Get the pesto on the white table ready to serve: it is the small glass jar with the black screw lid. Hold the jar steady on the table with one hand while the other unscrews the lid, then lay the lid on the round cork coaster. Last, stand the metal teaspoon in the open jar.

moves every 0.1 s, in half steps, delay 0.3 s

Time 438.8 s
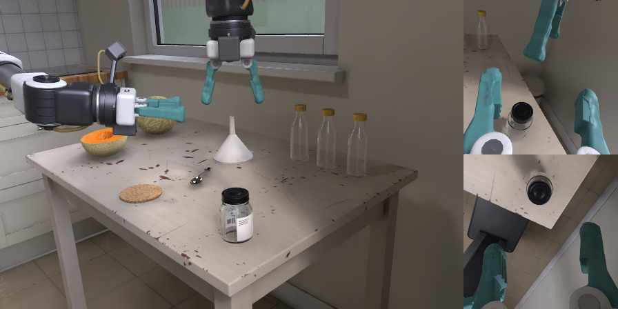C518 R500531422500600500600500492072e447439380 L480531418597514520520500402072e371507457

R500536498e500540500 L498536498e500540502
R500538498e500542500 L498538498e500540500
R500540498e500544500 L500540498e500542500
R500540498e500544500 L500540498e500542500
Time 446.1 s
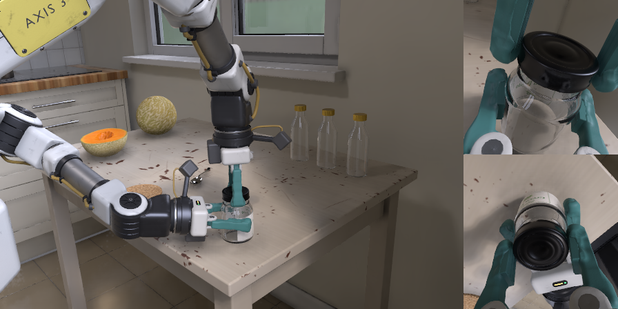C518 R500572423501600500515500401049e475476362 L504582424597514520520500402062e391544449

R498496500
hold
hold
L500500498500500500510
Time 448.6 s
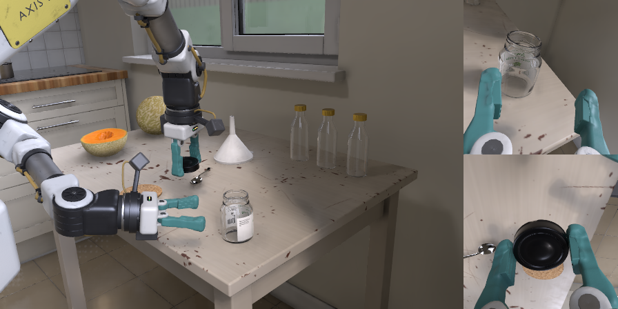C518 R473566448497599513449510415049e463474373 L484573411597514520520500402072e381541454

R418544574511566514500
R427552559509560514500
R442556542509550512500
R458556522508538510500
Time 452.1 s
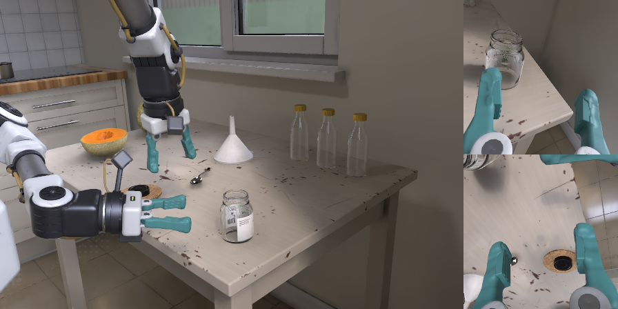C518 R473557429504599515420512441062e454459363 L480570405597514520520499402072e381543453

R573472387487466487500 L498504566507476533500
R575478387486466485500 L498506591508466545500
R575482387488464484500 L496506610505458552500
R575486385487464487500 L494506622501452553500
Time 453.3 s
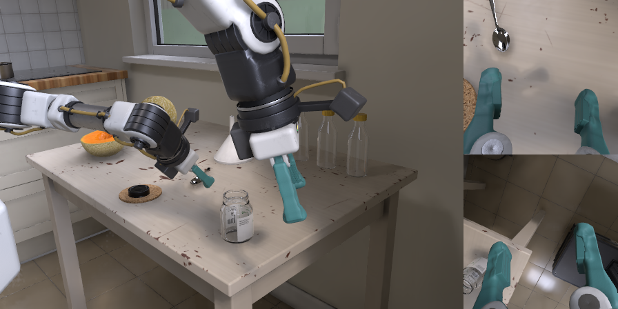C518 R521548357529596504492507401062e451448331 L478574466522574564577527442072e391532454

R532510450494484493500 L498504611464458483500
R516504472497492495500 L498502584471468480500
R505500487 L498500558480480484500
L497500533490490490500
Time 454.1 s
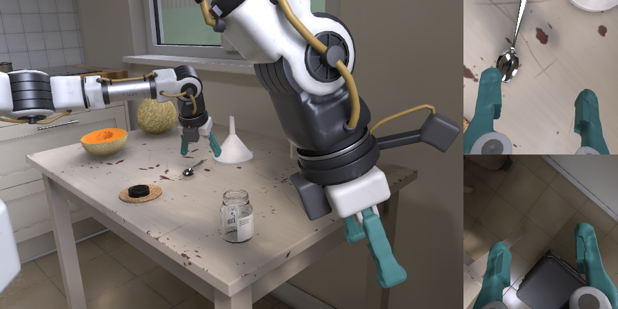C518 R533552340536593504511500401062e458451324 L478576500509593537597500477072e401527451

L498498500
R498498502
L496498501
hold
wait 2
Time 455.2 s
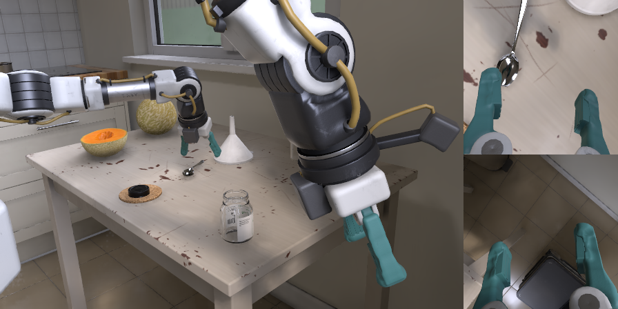C518 R533552341536593504511500401062e458451324 L478577501509592538597500476072e400527451

L475532563513500495470
L482532547511498495500
L488530527
R498498498 L494524511
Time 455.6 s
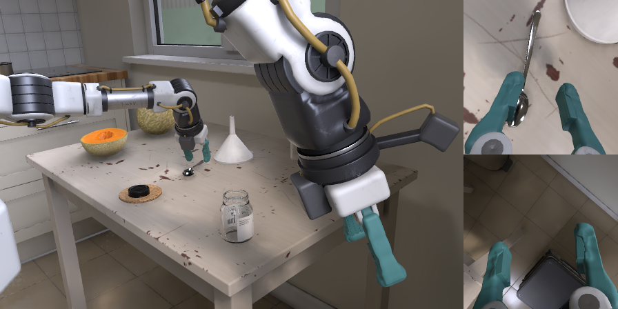C518 R533552341536593504511500401062e458451324 L475584512512589544596501473028e401529450

L497518503
L498512498502500498500
L498506498
hold
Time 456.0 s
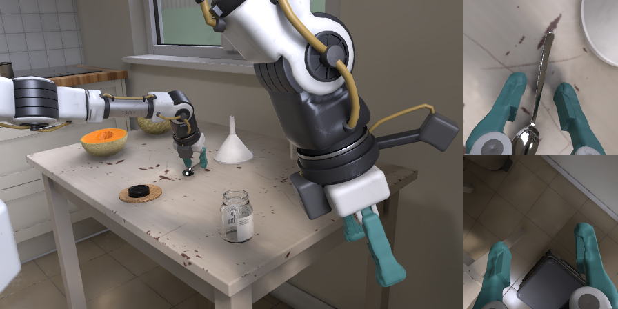C518 R533552341536593504511500401062e458451324 L473590518513588547596500473028e403530448

hold
L498506498500500500472
hold
hold
hold
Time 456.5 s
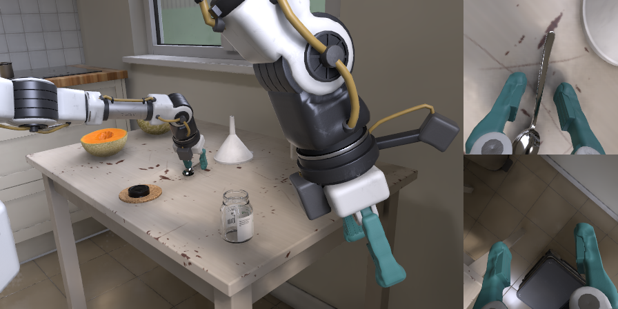C518 R533552340536593504511500401062e458451325 L473591518513587547596500473028e404531448

hold
hold
hold
hold
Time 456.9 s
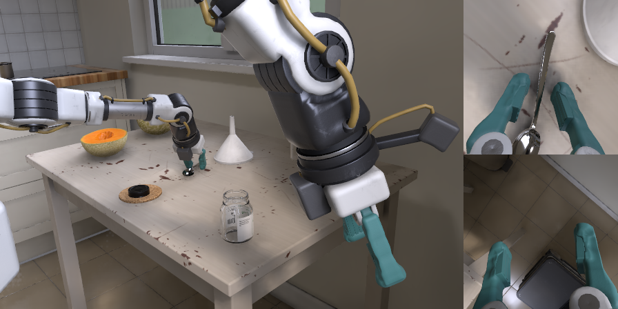C518 R533552340536593504511500401062e458451325 L473591518513587548596500473005e404531448

L498494500
L498482498
L499460494502500500500
L501444485504500501500
L508430470513502503500e471494519
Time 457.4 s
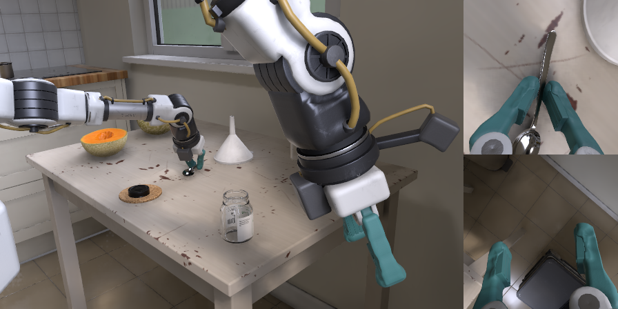C518 R533552341536593504511500401062e458451325 L473591518513587547596500473004e403531448

L515424449522504505500
L523422429530506506500
L530428415536508504500
L535430406541510501500
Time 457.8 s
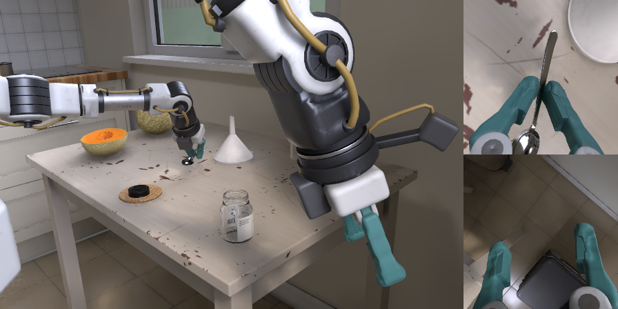C518 R533552341536593504511500401062e458451324 L474581515513585551596502473004e398529452

L536434402544510496500
L537438400545512492500e517492494
L539442397546514488500e524498489
L541446397545518482500
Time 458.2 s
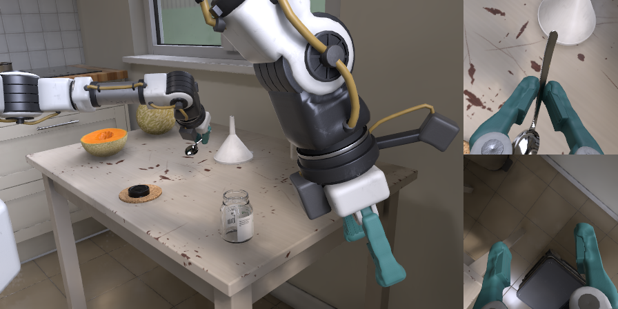C518 R533552341536593504511500401062e458451324 L481564496516567572594512468004e394527454

L542450392544520478500
L543456390541524474500
L542462386539528471500
L542468386534532470500
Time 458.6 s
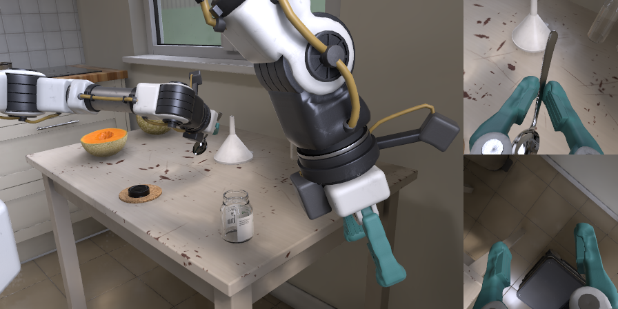C518 R533552340536593504511500401062e458451325 L488554477528543586592514463004e397526453

L542472386530536469500
L541482389526538468500
L537494398520538471500
L529504418513532477500
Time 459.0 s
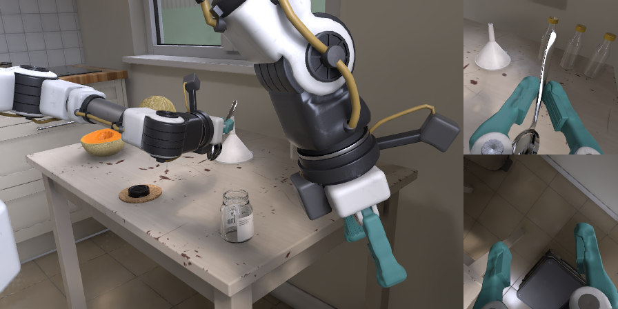C518 R533552340536593504511500401062e458451325 L497546454550511586586509450004e404525449

L520512442509524484500
L508512472504512491500
L502510489
L498506498500502500500
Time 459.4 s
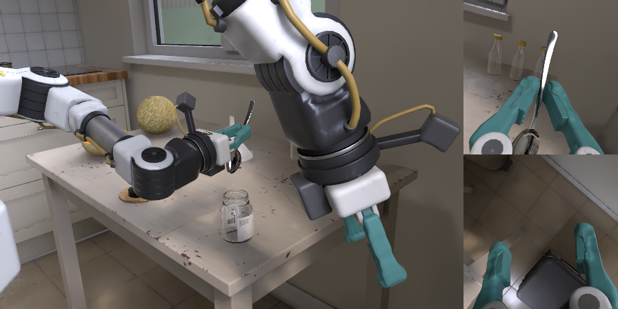C518 R533552340536593504511500401062e458451325 L505544433570487571571501430004e411526443

hold
hold
hold
L496504499
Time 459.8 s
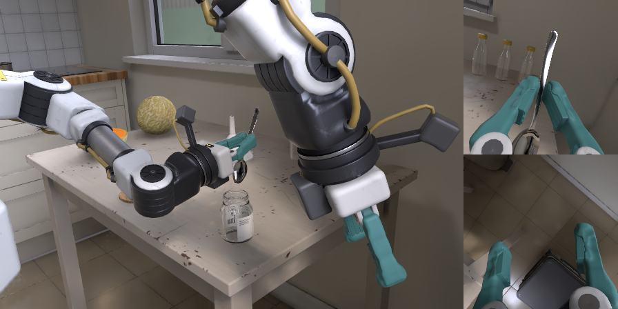C518 R533552340536593504511500401062e458451325 L507547429573483566567500426004e412528442

L493514497
L490530494
L488546490
L485558489
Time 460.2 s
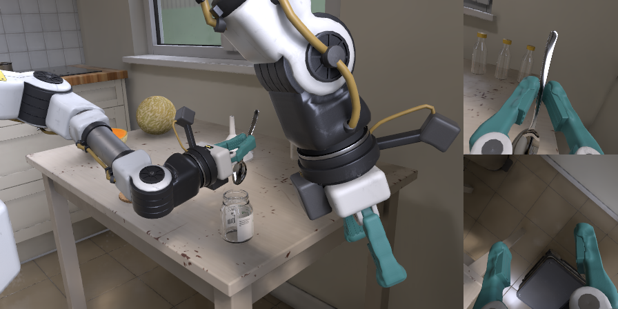C518 R533552340536593504511500401062e458451325 L506548429573483566567500426004e412528442

L483562489
L486554491
L490540492
L493524495
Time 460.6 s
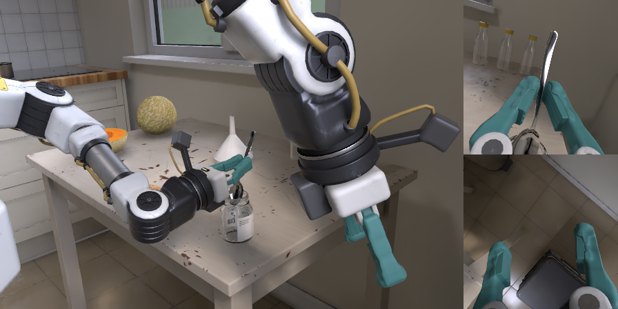C518 R533552340536593504511500401062e458451325 L504558427573483566567500426004e412532440

L494512499
L496504499
hold
hold
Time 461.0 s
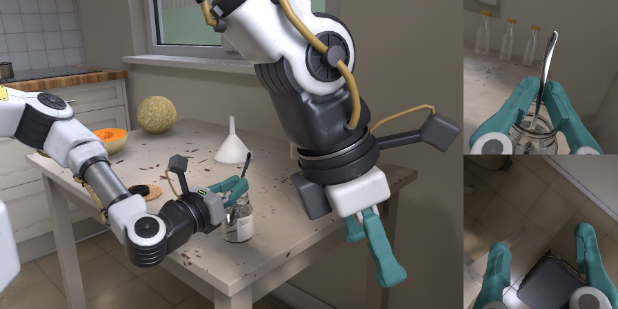C518 R533552340536593504511500401062e458451325 L503566426573483566567500426004e412537437

hold
L498498500502500500528
hold
hold
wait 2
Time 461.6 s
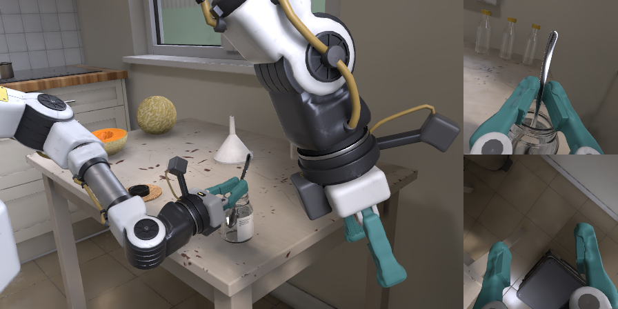C518 R533552340536593504511500401062e458451325 L503567426573483566567500426004e412537436

hold
hold
hold
L493496495
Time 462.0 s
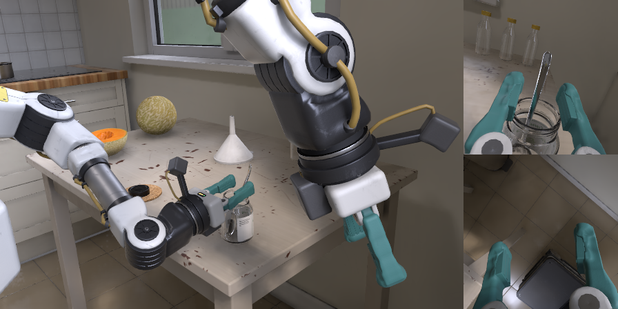C518 R533552340536593504511500401062e458451325 L503567426573482566567500426034e412537436

L485496489
L473494479
L460494466
L449492456
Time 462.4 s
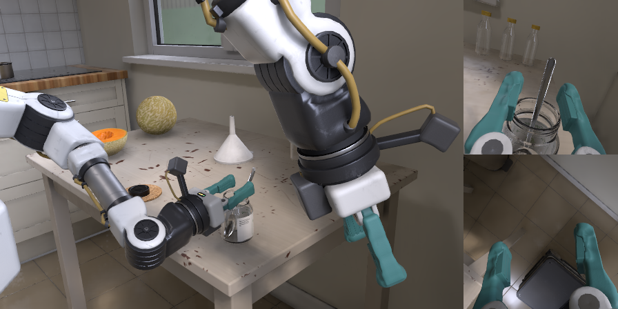C518 R533552340536593504511500401062e458451325 L502567425573482566567500426034e412537437

L441492447
L444492451e493516497
L457492462e487526497
L473494479500498498500e487524497
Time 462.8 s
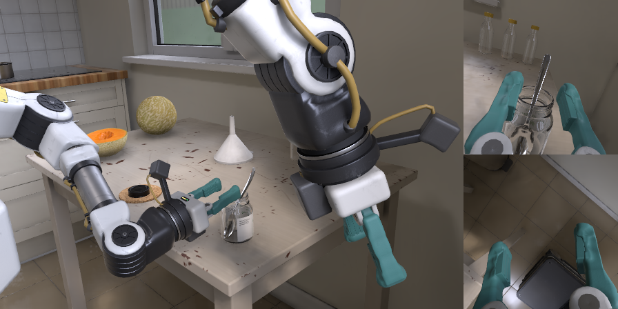C518 R533552340536593504511500401062e458451325 L493565417573483566567501426034e411538437

hold
L496498499
hold
hold
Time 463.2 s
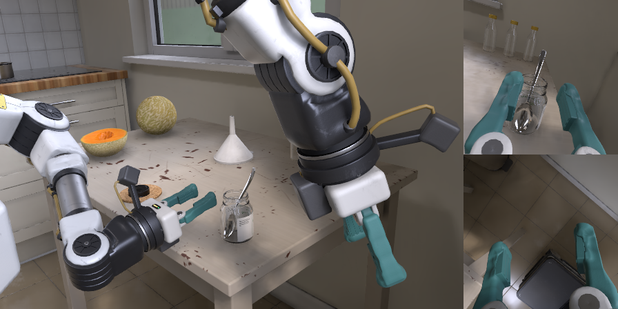C518 R533552340536593504511500401062e458451325 L486564410573483566567500426034e409542437

hold
hold
hold
hold
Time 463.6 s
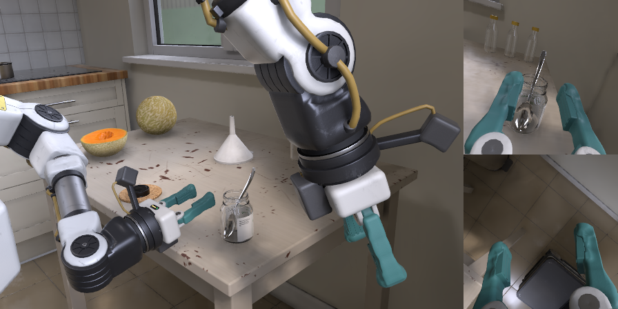C518 R533552340536593504511500401062e458451325 L486564410573482566567500426034e409542437

hold
hold
hold
hold
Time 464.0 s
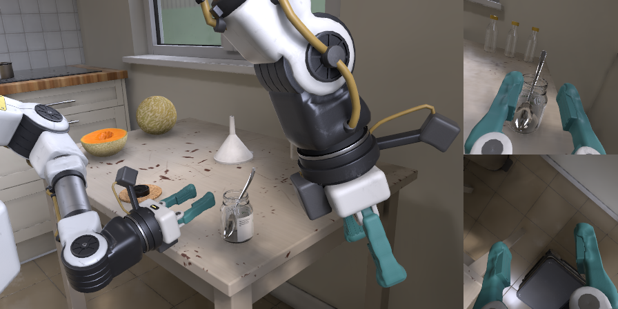C518 R533552340536593504511500401062e458451325 L486564410573482566567500426034e409542437

done
